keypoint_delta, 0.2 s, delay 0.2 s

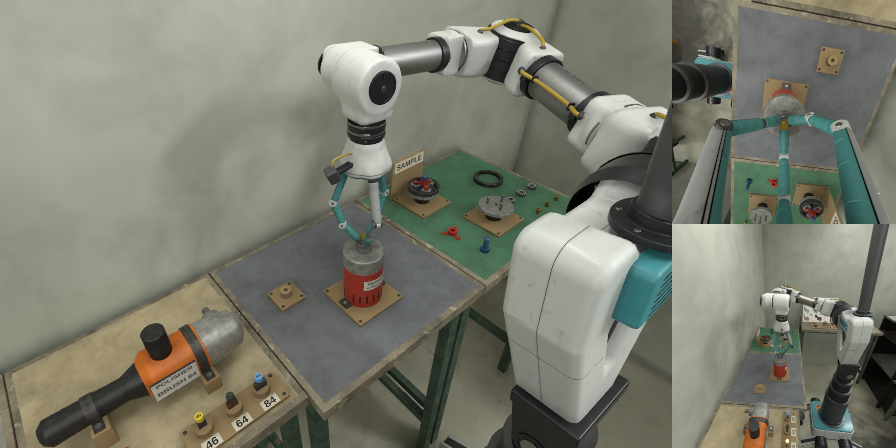R 39 499 606, 0 100 0, -31 0 95, 11, tips 0 -11 198, 10 6 198, -11 6 199. Camera 662, -2 61 79, 100 2 0

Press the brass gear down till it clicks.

R500503500502500496499500505t500497500i501501500m498502500
